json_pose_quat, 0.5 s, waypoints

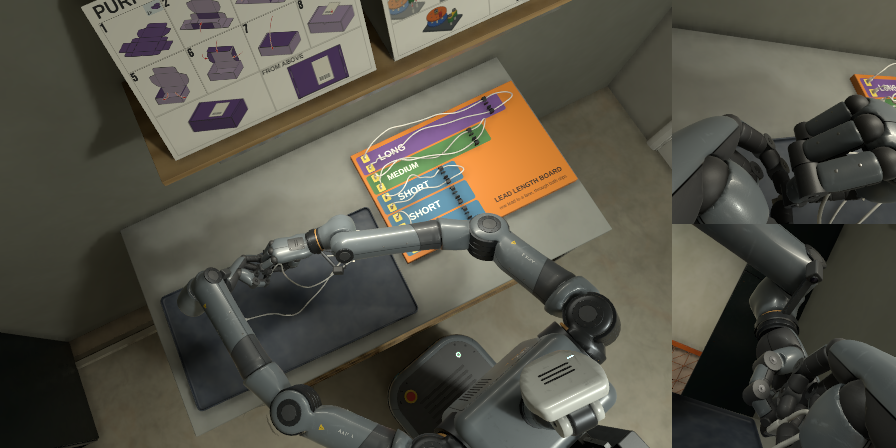R 661 231 153, 13 67 -73, 45 62 65, 0, tips 17 36 107, 25 54 107, 6 44 69, -13 40 61. L 655 233 143, -59 -62 -52, -79 34 50, 0, tips 17 -35 107, 25 -55 109, 6 -45 63, -14 -43 56. Base. Camera 286 218 1508, 25 -14 -96, -63 -77 -5
{"right": {"position": [0.661, 0.231, 0.153], "rotation": [0.023, -0.242, -0.899, -0.365], "gripper": 0.000, "thumb": [0.017, 0.036, 0.107], "index": [0.025, 0.054, 0.107], "middle": [0.006, 0.044, 0.069], "ring": [-0.013, 0.040, 0.061]}, "left": {"position": [0.655, 0.233, 0.143], "rotation": [0.490, 0.571, -0.657, 0.045], "gripper": 0.000, "thumb": [0.017, -0.035, 0.107], "index": [0.025, -0.055, 0.109], "middle": [0.006, -0.045, 0.063], "ring": [-0.014, -0.043, 0.056]}, "base": [0.000, 0.000, 0.000]}

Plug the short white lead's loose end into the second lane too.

{"right": {"position": [0.660, 0.232, 0.154], "rotation": [0.023, -0.242, -0.898, -0.366], "thumb": [0.020, 0.052, 0.099], "index": [0.024, 0.041, 0.099], "middle": [0.006, 0.044, 0.064], "ring": [-0.013, 0.041, 0.058]}, "left": {"position": [0.655, 0.232, 0.143], "gripper": 0.002, "thumb": [0.019, -0.046, 0.102], "index": [0.024, -0.045, 0.103], "ring": [-0.013, -0.042, 0.057]}, "base": [0.000, 0.000, 0.001]}
